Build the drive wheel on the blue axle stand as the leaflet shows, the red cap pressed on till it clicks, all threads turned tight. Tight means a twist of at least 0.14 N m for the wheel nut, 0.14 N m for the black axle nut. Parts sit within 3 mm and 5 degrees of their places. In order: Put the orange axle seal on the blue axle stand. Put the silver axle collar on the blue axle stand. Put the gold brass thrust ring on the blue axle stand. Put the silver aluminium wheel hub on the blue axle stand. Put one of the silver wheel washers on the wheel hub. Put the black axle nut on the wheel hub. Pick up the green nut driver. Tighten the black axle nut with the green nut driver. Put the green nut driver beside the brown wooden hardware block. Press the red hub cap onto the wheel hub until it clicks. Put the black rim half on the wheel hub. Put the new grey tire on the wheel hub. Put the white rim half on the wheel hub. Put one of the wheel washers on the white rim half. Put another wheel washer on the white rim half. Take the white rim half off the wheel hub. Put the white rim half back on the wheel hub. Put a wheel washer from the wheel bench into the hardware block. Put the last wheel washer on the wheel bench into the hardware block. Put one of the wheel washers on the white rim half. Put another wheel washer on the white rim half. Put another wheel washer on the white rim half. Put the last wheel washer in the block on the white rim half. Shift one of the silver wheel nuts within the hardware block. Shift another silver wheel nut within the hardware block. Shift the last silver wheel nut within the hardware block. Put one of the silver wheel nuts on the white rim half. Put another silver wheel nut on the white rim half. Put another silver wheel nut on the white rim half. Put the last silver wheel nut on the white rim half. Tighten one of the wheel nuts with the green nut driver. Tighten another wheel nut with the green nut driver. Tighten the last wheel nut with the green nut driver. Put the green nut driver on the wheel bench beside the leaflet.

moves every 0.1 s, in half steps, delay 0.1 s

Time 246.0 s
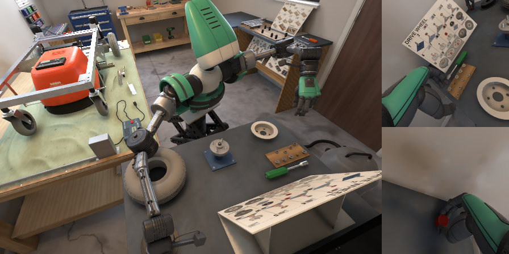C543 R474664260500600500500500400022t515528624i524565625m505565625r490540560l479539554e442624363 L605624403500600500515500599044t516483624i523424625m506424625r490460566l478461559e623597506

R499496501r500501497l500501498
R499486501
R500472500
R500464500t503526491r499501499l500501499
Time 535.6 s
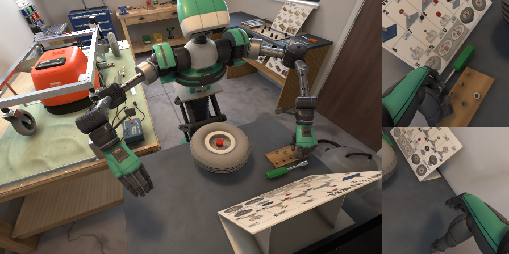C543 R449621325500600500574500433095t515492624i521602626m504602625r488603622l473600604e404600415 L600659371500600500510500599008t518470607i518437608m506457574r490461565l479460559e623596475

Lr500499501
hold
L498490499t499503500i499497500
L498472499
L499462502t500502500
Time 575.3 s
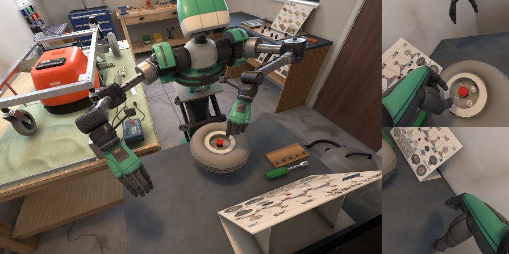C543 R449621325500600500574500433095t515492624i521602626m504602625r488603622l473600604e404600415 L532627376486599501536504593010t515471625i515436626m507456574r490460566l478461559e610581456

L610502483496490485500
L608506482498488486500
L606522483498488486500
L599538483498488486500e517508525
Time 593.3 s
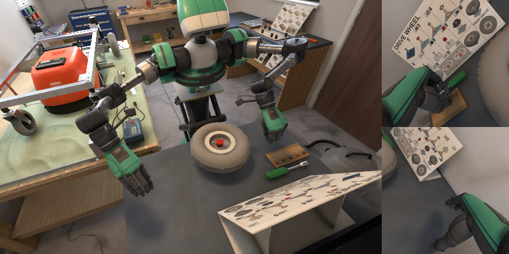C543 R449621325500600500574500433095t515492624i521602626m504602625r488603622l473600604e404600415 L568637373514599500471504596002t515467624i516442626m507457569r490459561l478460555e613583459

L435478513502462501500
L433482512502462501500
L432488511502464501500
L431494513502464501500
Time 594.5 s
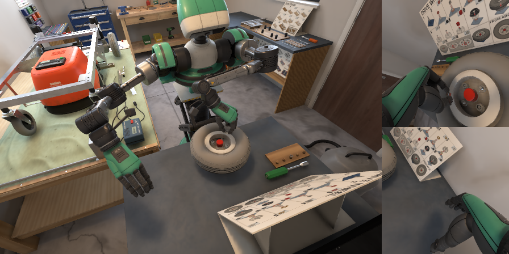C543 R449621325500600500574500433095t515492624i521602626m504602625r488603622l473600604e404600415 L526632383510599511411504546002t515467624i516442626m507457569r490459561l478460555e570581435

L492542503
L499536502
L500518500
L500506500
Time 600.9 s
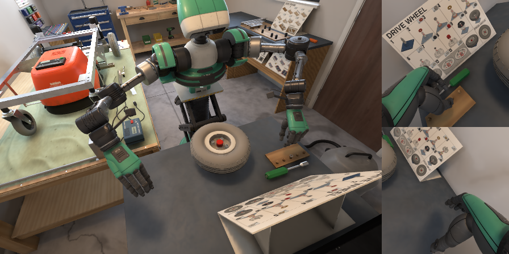C543 R449621325500600500574500433095t515492624i521602626m504602625r488603622l473600604e404600415 L587643373485599496495503600010t515471624i516436626m506456574r490460566l478461560e625589478

L560546492499534508500
L542548494499524506500
L521544498499512502500e495520491
L504528500e498506495
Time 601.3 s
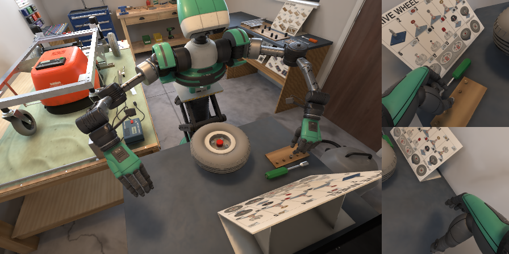C543 R449621325500600500574500433095t515492624i521602626m504602625r488603622l473600604e404600415 L598653371479598500517504598010t515471624i516436626m506456574r490460566l478461560e624596477

L500508500498502499500
hold
hold
L500506500500508500500
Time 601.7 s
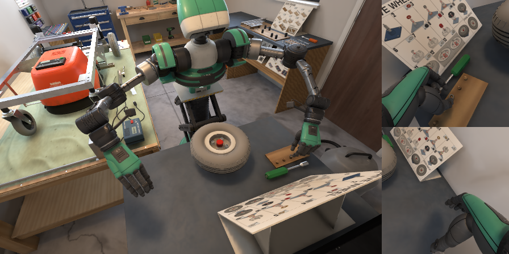C543 R449621325500600500574500433095t515492624i521602626m504602625r488603622l473600604e404600415 L599657371479598500520504598010t515471624i516436626m506456574r490460566l478461560e624597476

L498514499500516500500
L498520499502518501500
L498522499500516500500
L498520499500510500500
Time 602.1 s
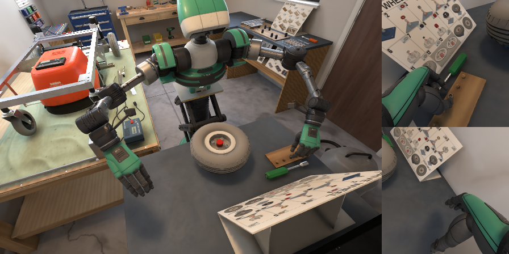C543 R449621325500600500574500433095t515492624i521602626m504602625r488603622l473600604e404600415 L599659371479598502528504596010t515471624i516436626m506456574r490460566l478461560e623599475

L500520500
L500512500
hold
hold
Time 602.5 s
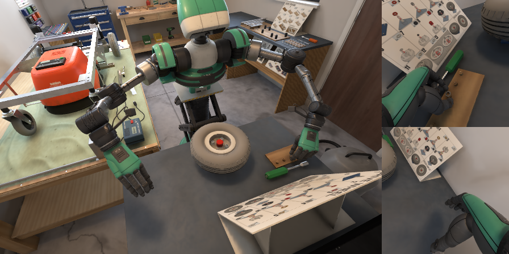C543 R449621325500600500574500433095t515492624i521602626m504602625r488603622l473600604e404600415 L599663371479598503532504595010t515471624i516436626m506456574r490460566l478461560e622602473

hold
Lt500495500i500506500
hold
Lt500495500i501507500
Lt500495500i501507500
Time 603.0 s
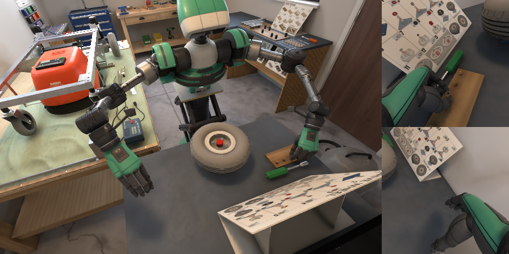C543 R449621325500600500574500433095t515492624i521602626m504602625r488603622l473600604e404600415 L599663371479598503532504595004t515467625i516440626m506456574r490460566l478461560e622602473

Lt500498499i501504499
Lt500496498i500505497m500500497r500499498l501499498
Lr500500497
Lt501495499i501503499m500500497r500500497l501500497
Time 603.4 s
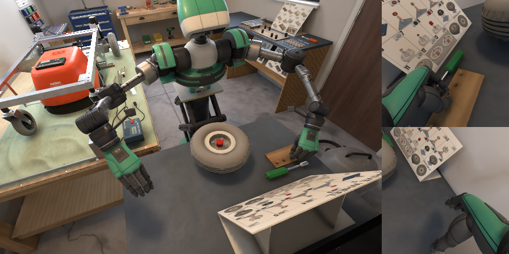C543 R449621325500600500574500433095t515492624i521602626m504602625r488603622l473600604e404600415 L599663371479598503532504595003t515467624i516443625m506456573r490460565l479461559e622602473

Lm500500497r500500497l500500498
hold
hold
Li500505498m500500499r500499499l500499499
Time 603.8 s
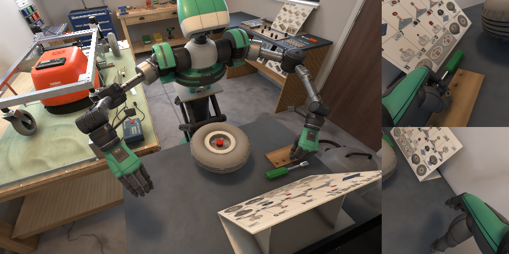C543 R449621325500600500574500433095t515492624i521602626m504602625r488603622l473600604e404600415 L599663371479598503532504595003t515466624i516442626m506456569r490460561l478460556e622602473

hold
hold
hold
L500498500
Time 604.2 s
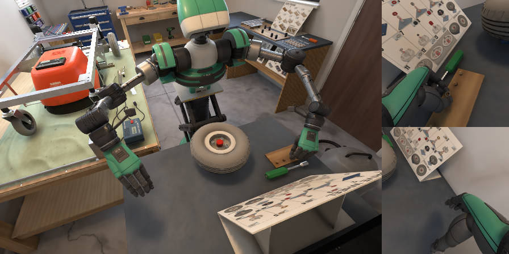C543 R449621325500600500574500433095t515492624i521602626m504602625r488603622l473600604e404600415 L599663371479598503532504595003t515467624i516442625m506456569r490459561l478460555e622602473

L500496500
L500494500
L500490500
L500484500
L496468500500498500500
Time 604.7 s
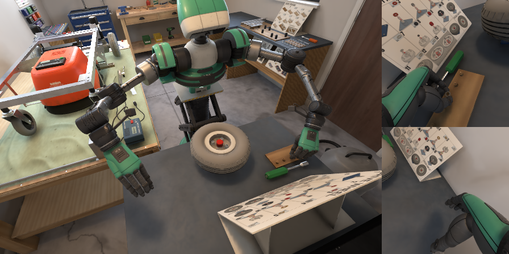C543 R449621325500600500574500433095t515492624i521602626m504602625r488603622l473600604e404600415 L599662371479598503532504595003t515467624i516442625m506456569r490459561l478460555e622601473

L488454501500494500500
L470446500500484500500e508464512
L450446500500472500500
L435450498500466500500t501496499i500503500m500500499
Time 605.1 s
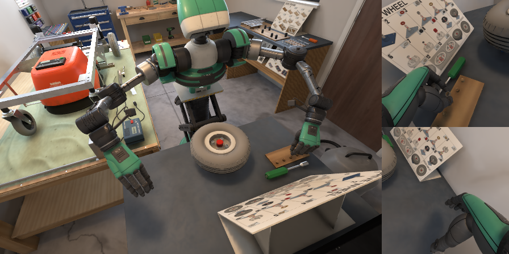C543 R449621325500600500574500433095t515492624i521602626m504602625r488603622l473600604e404600415 L596654371479598502527504596003t515467624i516442625m506456569r490459561l478460555e623597475

L431454498500464500500
L429458497502462501500
L429458497501460503500
L428458499499460502500
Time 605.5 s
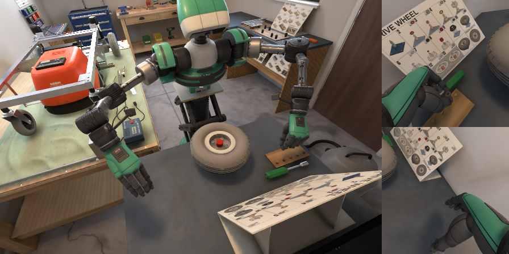C543 R449621325500600500574500433095t515492624i521602626m504602625r488603622l473600604e404600415 L582644371480598497502504600003t515467624i516442626m507456568r490459561l478460555e623589475

L428458499500462500500e482466470
L426462498502462501500e475468458
L427468496502460501500e466472448
L425474497502460501500e460474443
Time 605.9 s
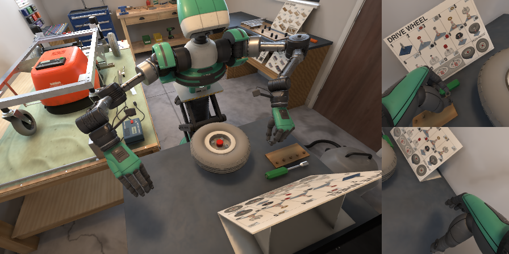C543 R449621325500600500574500433095t515492624i521602626m504602625r488603622l473600604e404600415 L568636371481598491474504597003t516467624i516442626m507456568r490459561l478460555e619582469

L423478496500462500500
L420486498500462500500i501505498
L418490497499462502500
L418494497501462503500
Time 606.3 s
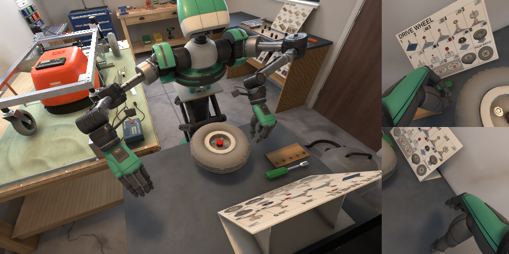C543 R449621325500600500574500433095t515492624i521602626m504602625r488603622l473600604e404600415 L552631370485598486449504586003t516467624i516442626m507456568r490459561l478460555e609578457

L416498498502462501500e419486436
L416500498502462501500e407486437
L417500496500462500500
L418502497500462500500
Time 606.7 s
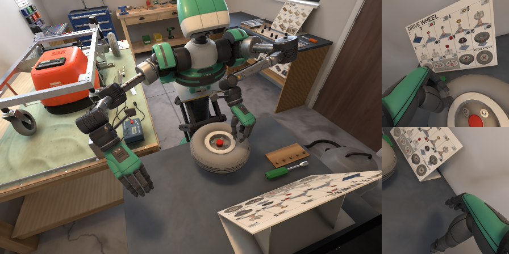C543 R449621325500600500574500433095t515492624i521602626m504602625r488603622l473600604e404600415 L535631370488598482427504568003t516467624i516442626m507456568r490459561l478460555e592575444

L422508498500462500500
L437522498500470500500e419530466
L457536498500480500500e446542478
L480542500e477548488
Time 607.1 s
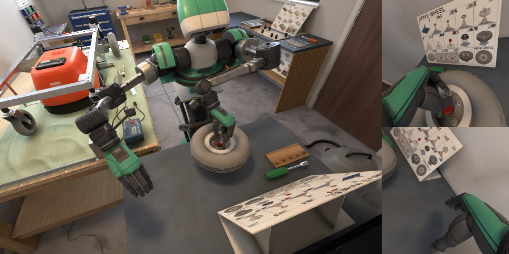C543 R449621325500600500574500433095t515492624i521602626m504602625r488603622l473600604e404600415 L520632370493598480412504548003t516467624i516442626m507456568r490459561l478460555e573578436

L496536500500496500500e494546493
L502522501e500534496
Le499514497
hold
